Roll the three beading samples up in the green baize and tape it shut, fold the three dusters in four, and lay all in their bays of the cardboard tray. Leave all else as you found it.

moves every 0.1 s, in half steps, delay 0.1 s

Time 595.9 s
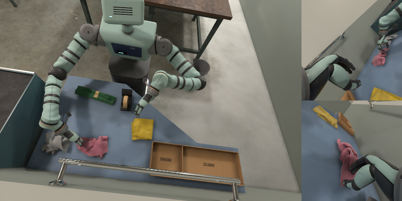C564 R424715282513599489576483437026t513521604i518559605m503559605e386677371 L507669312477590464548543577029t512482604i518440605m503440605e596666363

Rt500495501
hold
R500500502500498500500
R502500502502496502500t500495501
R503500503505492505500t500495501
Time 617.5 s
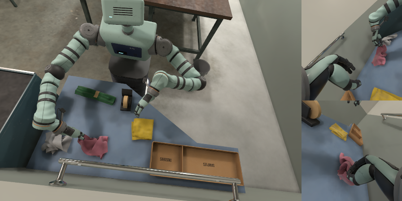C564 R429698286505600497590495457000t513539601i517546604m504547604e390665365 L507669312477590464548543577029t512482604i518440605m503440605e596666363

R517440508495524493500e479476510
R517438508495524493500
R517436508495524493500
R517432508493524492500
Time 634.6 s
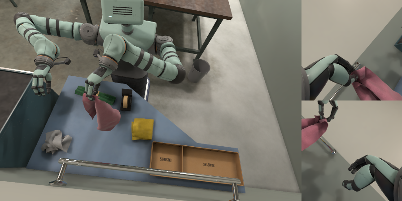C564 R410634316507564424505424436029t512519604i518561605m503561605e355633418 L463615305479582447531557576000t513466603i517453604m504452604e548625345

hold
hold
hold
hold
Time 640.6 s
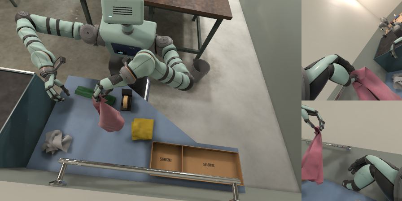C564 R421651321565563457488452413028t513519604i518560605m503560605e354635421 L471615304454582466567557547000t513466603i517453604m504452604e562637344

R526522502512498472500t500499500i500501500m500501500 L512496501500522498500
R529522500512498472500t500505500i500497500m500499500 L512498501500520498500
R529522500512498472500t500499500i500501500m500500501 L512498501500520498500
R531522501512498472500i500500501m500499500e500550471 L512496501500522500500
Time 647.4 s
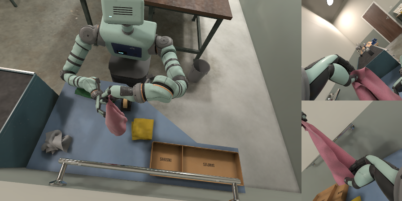C564 R473667311593505464464500407013t513527603i518552605m503553605e388701386 L478615303446584497584554504000t513466603i517453604m504452604e556641342

Rt500502501i500497501m500496500
hold
Rt500501500i500498500m500499500
Rt501507498i500495498m500497499
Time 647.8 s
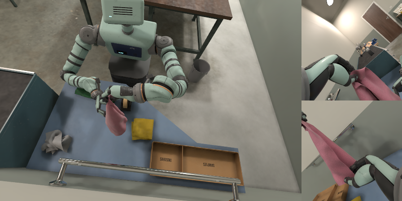C564 R473667311593505464464500407009t513528604i518550606m503550605e388701386 L478615303446584497584554504000t513466603i517453604m504452604e556641342

Rt500504500i500497500m500496500
Ri500496500m500496500
Rt499502501i500496501m500496501
Rt500503500i500495499m500495500
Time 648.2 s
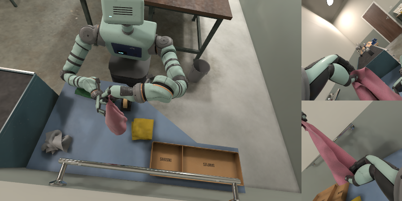C564 R473667311593505464464500407001t513532604i518546606m503546605e388701386 L478615303446584497584554504000t513466603i517453604m504452604e556641342

Rt500505500i500494498m500495500
Rt500506500i500493498m500494500
Rt500505498m500499499
Rt501513496i499491497m500496498
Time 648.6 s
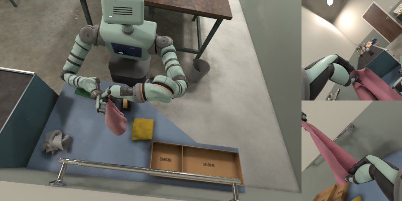C564 R473667311593505464464500407000t512532606i518542605m503541606e388701386 L478615303446584497584554504000t513466603i517453604m504452604e556641342

Rt502518493i498488495m501494497
Rt502519493m501494497
hold
hold
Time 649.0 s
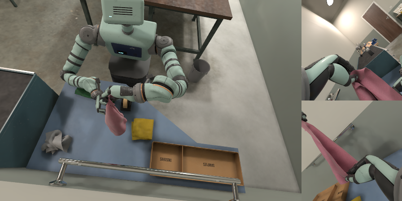C564 R473667311593505464464500407000t511533605i516541605m504540605e388701386 L478615303446584497584554504000t513466603i517453604m504452604e556641342

hold
hold
hold
hold
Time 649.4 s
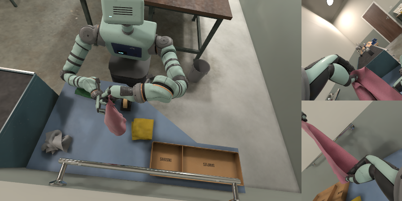C564 R473667311593505464464500407000t511533605i516541605m504540605e388701386 L478615303446584497584554504000t513466603i517453604m504452604e556641342

hold
hold
hold
hold
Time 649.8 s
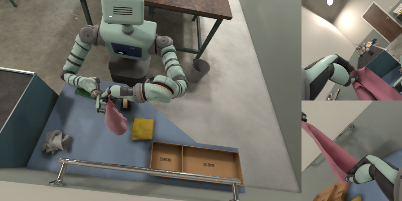C564 R473667311593505464464500407000t511533605i516541605m504540605e388701386 L478615303446584497584554504000t513466603i517453604m504452604e556641342

hold
hold
hold
hold
hold
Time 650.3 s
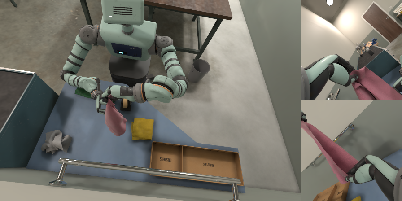C564 R473667311593505464464500407000t511533605i516541605m504540605e388701386 L478615303446584497584554504000t513466603i517453604m504452604e556641342

hold
R485492505501498506500 L503500503502496498500
R466488505501496513500 L507506504505492497500
R450484503504494519500 L511510505507488495500
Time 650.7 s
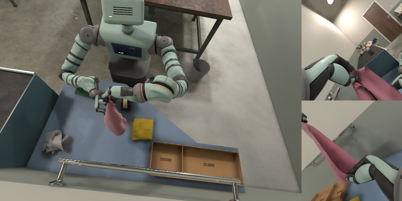C564 R471667312593508465465500406000t511533605i516541605m504540605e386699386 L479615303446584497584554507000t513466603i517453604m504452604e557641342

R442482503505492526500e421402507 L513514505512484494500
R441480505505490526500 L513518505513482495500
R444478504505490526500 L511518505512484494500
R448478503504492528500 L509518506513484497500
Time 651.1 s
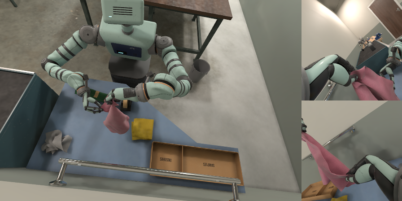C564 R458664313592526472471497404000t511533605i516541605m504540605e370680389 L482620303450587498584549522000t513466603i517453604m504452604e562642343

R452476504504494530500 L507520506517482498500
R458474505503496531500 L505522505519482498500
R460474503503496531500 L503524505519482498500
R460476503503496531500 L503524505519480498500
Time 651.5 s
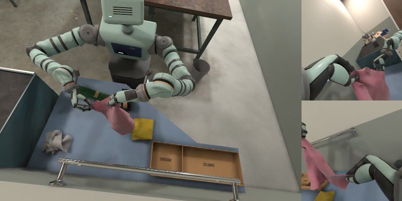C564 R447660313585547476476494403000t511533605i516541605m504540605e361659393 L483625304452588503581543539000t513466603i517453604m504452604e567644344

R464476504503498531500 L505524505520480500500
R470474504501498531500 L503524505520480500500
R475472503501496531500 L503524503520480500500
R477472503503496531500 L503524505520480500500
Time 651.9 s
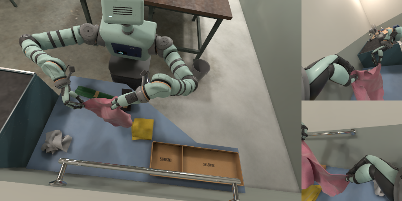C564 R439656313572566479480490402000t511533605i516541605m504541605e360647396 L483631305451587509574535558000t513466603i517453604m504452604e571645346

R483474502501498531500 L503522507518480502500
R487472501499500531500 L503522507517478506500
R487472501499502531500 L503520507517476508500
R489472502501502531500 L503520507516476510500
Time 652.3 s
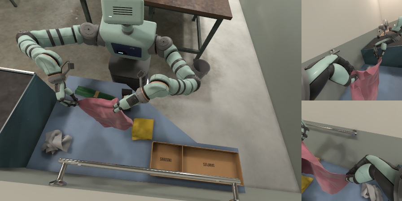C564 R434651314555581480484487402000t511533605i516541605m504541605e361641395 L483637306447584513561528574000t513466603i517453604m504452604e575646347

R491474502501500531500 L503520507516476510500
R493472503499500531500 L502520509517478508500
R495472503499502531500 L500518508515478507500
R500478502499502524500 L501514506513482507500
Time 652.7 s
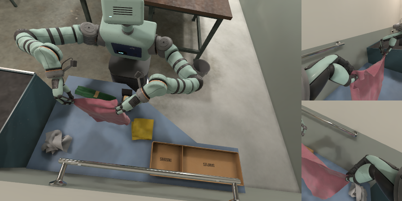C564 R432646314534592481487484402000t511533605i516541605m504541606e365635391 L483642307439578513545521587000t513466603i517453604m504452604e580647350

R502484500498500516500 L501508504509488504500
R502490502500500508500 L499502504
L499498504500498500500
hold
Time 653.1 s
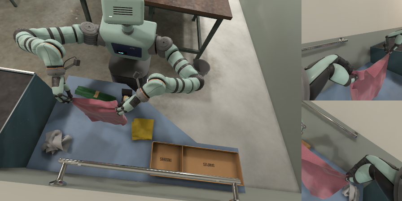C564 R431644313524595480488483402000t511533605i516541605m504541606e367632388 L483644307436576512537517591000t513466603i517453604m504452604e582647351

hold
hold
hold
hold
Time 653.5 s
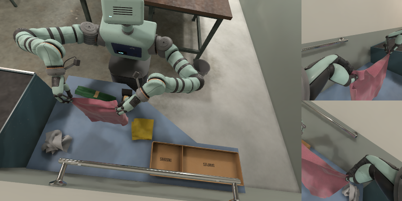C564 R431644314524595480488483402000t511533605i516541605m504541606e367632388 L483644307436576512537517591000t513466603i517453604m504452604e582647351

hold
hold
hold
hold
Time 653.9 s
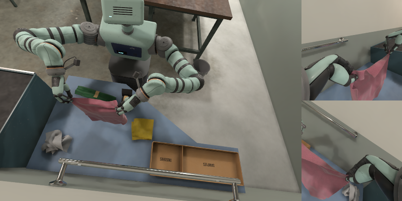C564 R431644314524595480488483402000t511533605i516541605m504541606e367632388 L483644307436576512537517591000t513466603i517453604m504452604e582647351

hold
hold
hold
hold
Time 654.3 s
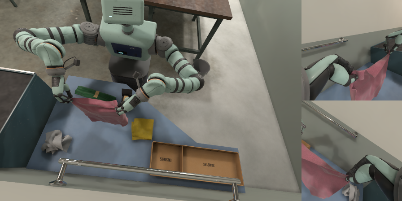C564 R431644314524595480488483402000t511533605i516541605m504541606e367632388 L483644307436576512537517591000t513466603i517453604m504452604e582647351

hold
hold
hold
hold
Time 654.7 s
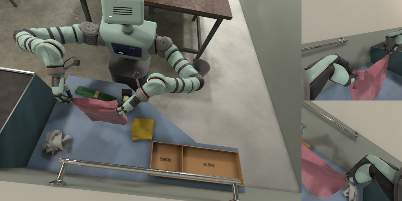C564 R431644314524595480488483402000t511533605i516541605m504541606e367632388 L483644307436576512537517591000t513466603i517453604m504452604e582647351

hold
hold
R508482502498502508500 L504506501505498507500
R516466502495502515500 L508514502508496512500
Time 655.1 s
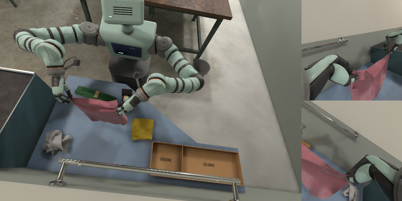C564 R431643314523595480488483402000t511533605i516541605m504541606e367632388 L483644307435575512537517591000t513466603i517453604m504452604e582647351

R527454500493504521500 L512520501511494517500
R531444501492506525500 L510526502514492521500
R533444501492506527500 L508526502515490524500
R531448501492506527500 L503522503515490524500
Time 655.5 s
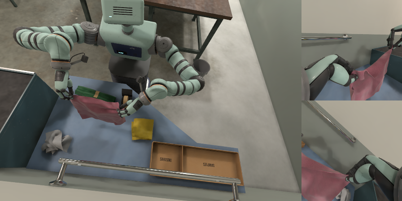C564 R436633313506597475488476404000t511533605i516541605m504541606e374625383 L485649307425564515530513595000t513466603i517453604m504452604e585653353

R531450501490506525500 L499520504513490523500
R530454503489506520500 L493518505511488525500
R530456503490508518500 L487514505511486525500
R530458503488508518500 L482512508511486525500
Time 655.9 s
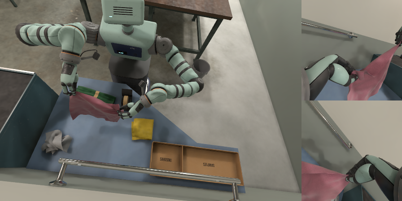C564 R443623312488594469488468406000t510533605i516541605m504541606e385616378 L484654307413547513519508598000t513466603i517453604m504452604e588661356

R530464503488506518500 L479514510509486525500
R526468504490504518500 L477514509509488525500
R524472503493504515500 L472514508508488526500
R522476503495506511500 L470514508506488526500
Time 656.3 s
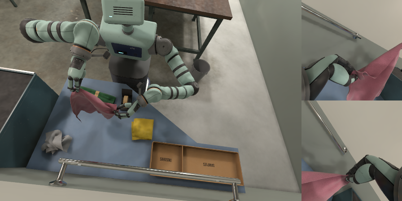C564 R448615312474589463489459409000t510533605i516541605m504541606e395609376 L479657308404529507508503600000t513466603i517453604m504452604e586672356

R516482502496504507500 L474510508503492521500
R510488502497502505500 L480506506503494515500
L488502506
R499496504 L495498503
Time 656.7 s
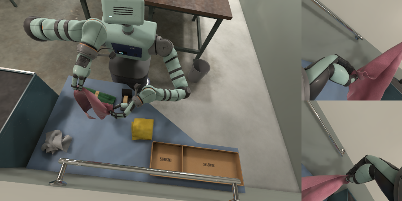C564 R452612312468586462489456411000t510533605i516541605m504541606e401605375 L474659309401514502502500600000t513466603i517453604m504452604e578686357

hold
hold
hold
hold
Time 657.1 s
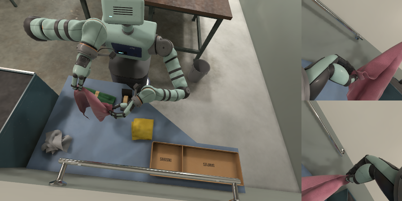C564 R452612312468586462489456411000t510533605i516541605m504541606e401605375 L473659309401515502502500600000t513466603i517453604m504452604e578686357

L497496503
R497498503
hold
R499496504
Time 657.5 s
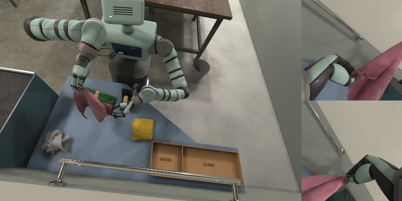C564 R451612312468586462489456411000t510533605i516541605m504541606e401605375 L473659309401515502502500600000t513466603i517453604m504452604e578686357

hold
hold
hold
hold
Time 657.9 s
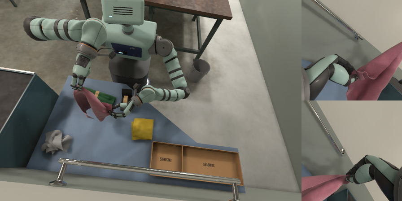C564 R451612312468586462489456411000t510533605i516541605m504541606e401605375 L473659309401515502502500600000t513466603i517453604m504452604e578686357

hold
L499496504500500502500
L497498503
L498498502501500504500t501496499i500504499m500501500
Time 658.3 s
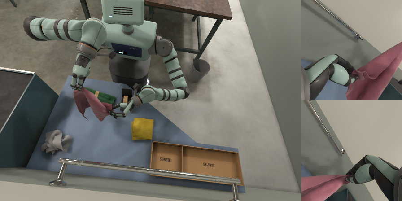C564 R451612312468586462489456411000t510533605i516541605m504541606e401605375 L473659309401514502502500600000t513466603i517453604m504452604e577687357

Lt500503501i501498501m500497501
L500498502499500504500t500508502i501495501m500495501
Lt500508502i500494501
Lt500509501i500493500m500495500
